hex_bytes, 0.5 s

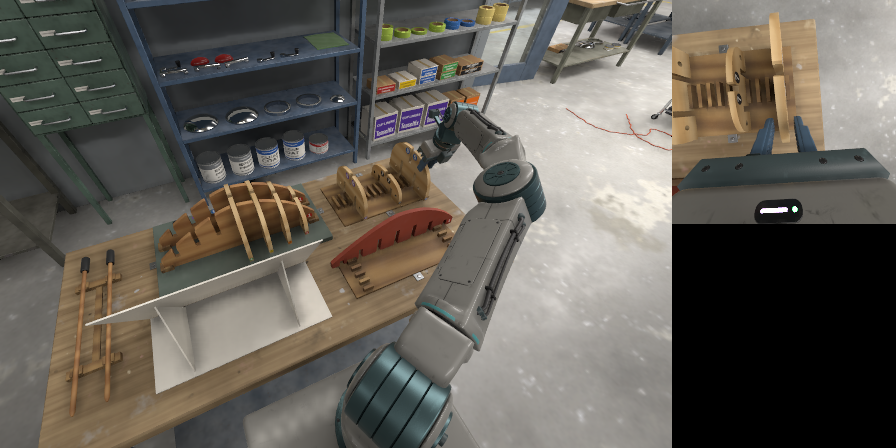R 291 622 824, -15 94 32, 91 1 42, 28. Base. Camera 1610, 0 74 67, 100 0 0

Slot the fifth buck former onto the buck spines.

7AF7FB8BA800800800BF7800800800
